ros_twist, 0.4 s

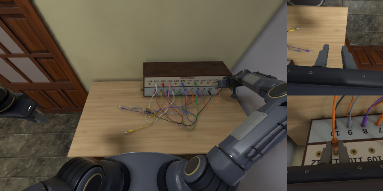R 597 -524 165, 50 1 -86, -3 100 -1, 13. L 236 384 383, 11 0 -99, 4 100 1, 28. Base. Head 0 52. Camera 47 0 773, 61 0 -79, 0 -100 0

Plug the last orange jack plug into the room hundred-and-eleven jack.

right_twist: {linear: {x: 0.012, y: -0.001, z: 0.001}, angular: {x: 0.00, y: 0.00, z: 0.00}}
right_gripper: {position: 0.000}
left_twist: {linear: {x: 0.000, y: 0.000, z: 0.000}, angular: {x: 0.00, y: 0.00, z: 0.00}}
left_gripper: {position: 0.028}
cmd_vel: {linear: {x: 0.000, y: 0.000}, angular: {z: 0.000}}
head: {pan: 0.00, tilt: 0.00}
